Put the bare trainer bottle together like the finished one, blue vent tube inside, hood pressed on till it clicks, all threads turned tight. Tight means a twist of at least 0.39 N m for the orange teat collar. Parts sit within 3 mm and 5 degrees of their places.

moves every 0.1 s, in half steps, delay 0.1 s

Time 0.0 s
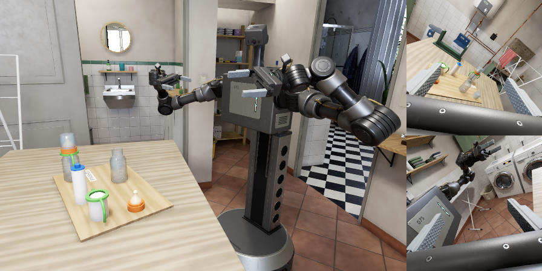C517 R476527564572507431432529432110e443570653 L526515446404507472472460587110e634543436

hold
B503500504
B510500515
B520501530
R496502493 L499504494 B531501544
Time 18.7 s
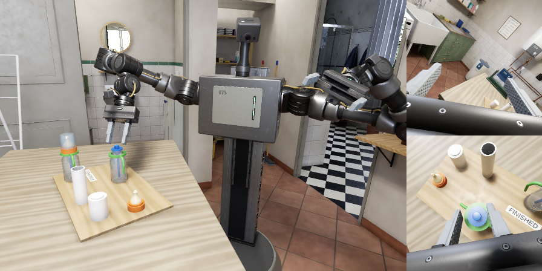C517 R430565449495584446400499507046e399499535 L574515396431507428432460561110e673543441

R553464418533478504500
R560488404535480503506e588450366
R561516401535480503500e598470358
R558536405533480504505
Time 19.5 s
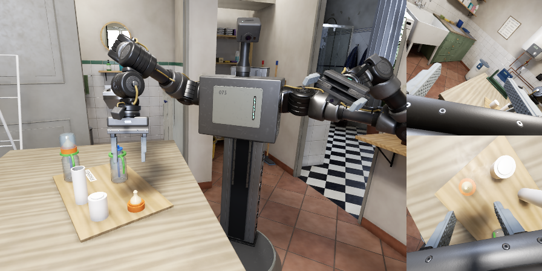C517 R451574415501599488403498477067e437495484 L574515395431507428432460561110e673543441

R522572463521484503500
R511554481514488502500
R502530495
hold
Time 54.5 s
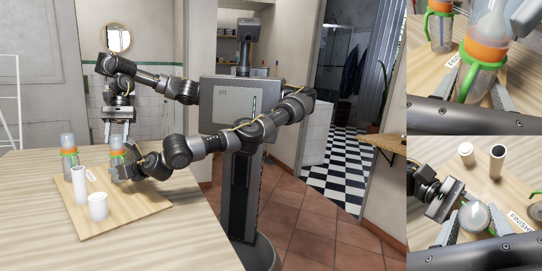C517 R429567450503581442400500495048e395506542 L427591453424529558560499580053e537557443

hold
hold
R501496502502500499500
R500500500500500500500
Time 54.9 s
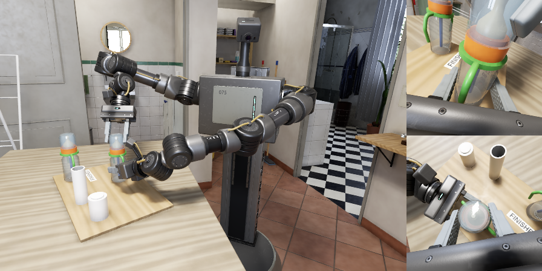C517 R429567450503581442400500495048e395505542 L427590453424529558560499580053e537557443

hold
hold
hold
R501498502500500500511
hold
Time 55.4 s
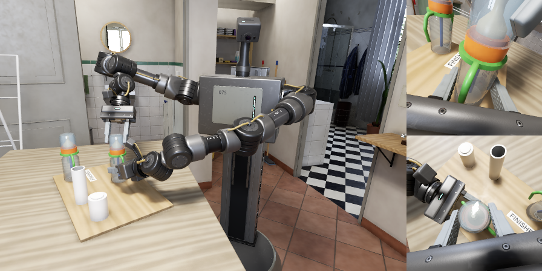C517 R429567450503581442400500495051e395506542 L427590453424529558560499580053e537557443

hold
hold
hold
R500502500505496502500
R501502502510488502500
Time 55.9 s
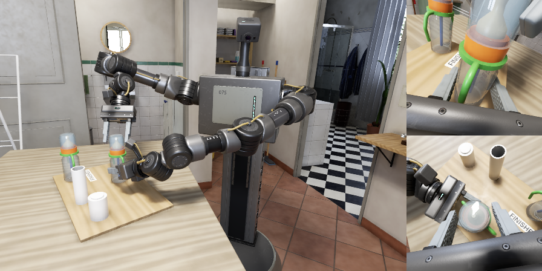C517 R429567450503581442400500494059e395505542 L427591453424529558560500580053e537557443

R501506502513478505500
R501510502516470505500
R502514504519464506500
R502514504520464508500
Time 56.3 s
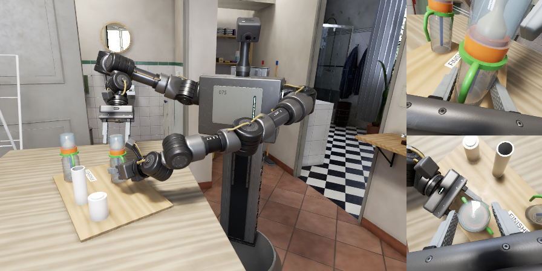C517 R429568450509587451402498479059e396504538 L427591453424529558560500580053e537557443

R502514504520464508500
R502514504520464508500
R502514504520462508500
R500514504520464508500
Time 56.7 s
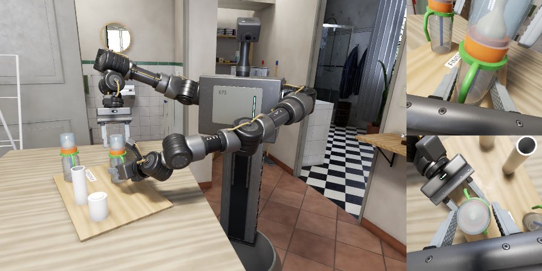C517 R430571451515593466411497455059e399502531 L427591453424529558560500580053e537557443

R500514504517468507500e520480463
R499516503513476505500
R501512502508486503500
hold
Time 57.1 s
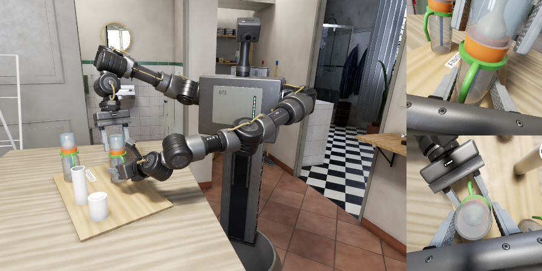C517 R430574451516596479422500438059e402499525 L427591453424529558560500580053e537557443

hold
R500500500500500500482
hold
hold
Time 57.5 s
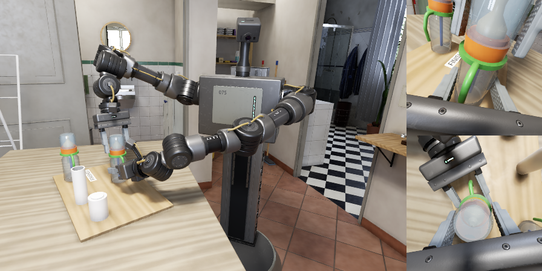C517 R430574452516597480423500437050e402499525 L427591453424529558560500580053e537557443

hold
hold
R500500500500512500491
R500500500500526500500
R500500500498536501500
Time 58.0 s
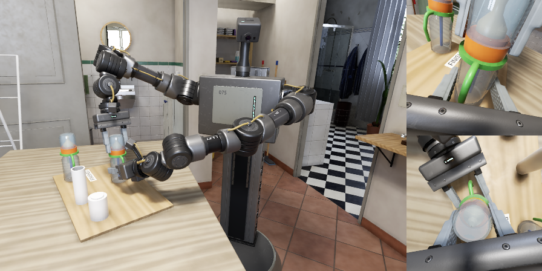C517 R430574452516597480420500440049e402499525 L427591453424529558561500579053e537556444

R497500499498536501500
R497500499500530500500
R497500499500522500500
R499500498498516501500
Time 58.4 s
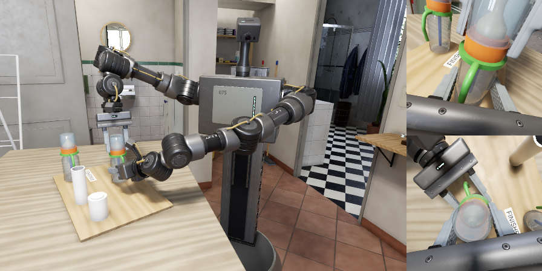C517 R430574452512597477410501456049e401500526 L427591453425530559562499579053e536556444

R500500500500498500500 L500500500500500500500
hold
hold
R503500501500496500500
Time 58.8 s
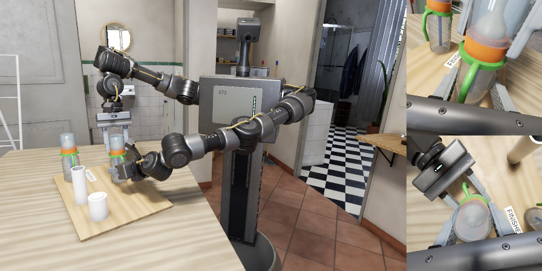C517 R429574452512597477410501457049e401500526 L427591453425530559561499579053e536556444

hold
R503500501500498500518
hold
hold
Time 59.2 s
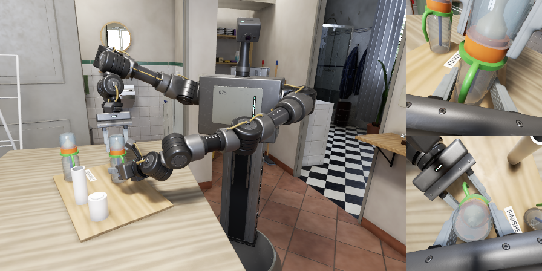C517 R430574452511597477410500457060e401500525 L427591453425529559562500579053e536556444

hold
R500494500 L501500502500500500522
R499476503
R496452506 L505498497
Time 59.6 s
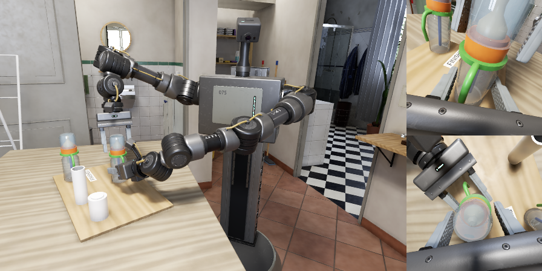C517 R430573452512597477410500456067e402499526 L427591453425529559562499579072e536556444

R495426509 L520492486
R496408511e520448522 L536484473e547504455
R496398511e530432525 L555472457e565504441
R496404511e531436523 L567462447e572498438
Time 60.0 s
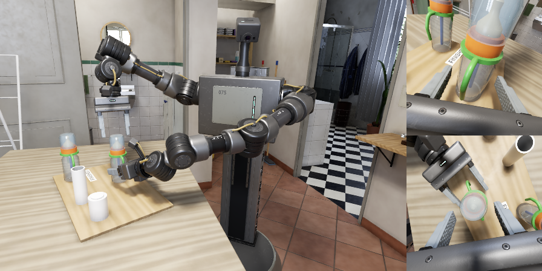C517 R428557454512597477410500456067e405490530 L433588449425530559562500579075e544556437

R497422508e526452516 L571454445
R496446506e520464510 L563454451
R497472504e514478506 L549460460
L535470472
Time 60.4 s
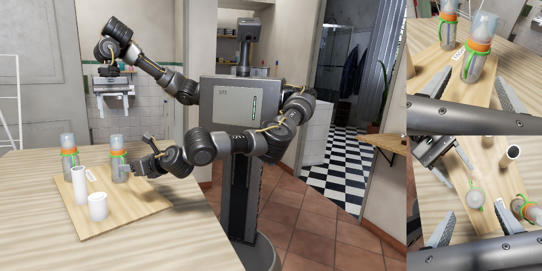C517 R428545455512597477410500456067e409482533 L446579439425530559561500579075e556555427

L518484487
L507494496
hold
hold
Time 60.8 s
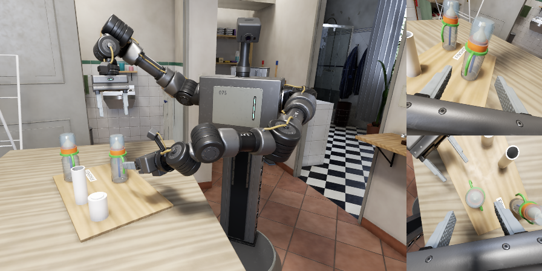C517 R428545455512597477410500456067e409482533 L448577437425530559562499579075e559554425

hold
hold
hold
hold
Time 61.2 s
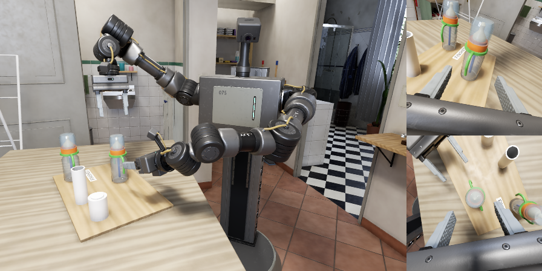C517 R428545455512597477410500456067e409482533 L448577437425529559562499579075e559554426

hold
L500500500
hold
hold
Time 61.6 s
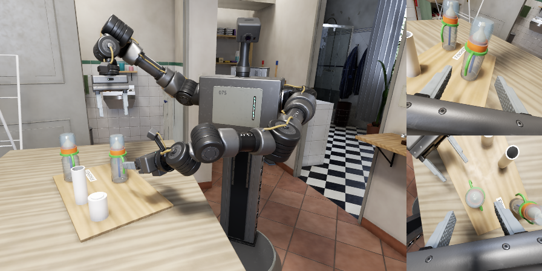C517 R428545455512597477410500456067e409482533 L448577437425529559562499579075e558554426

done
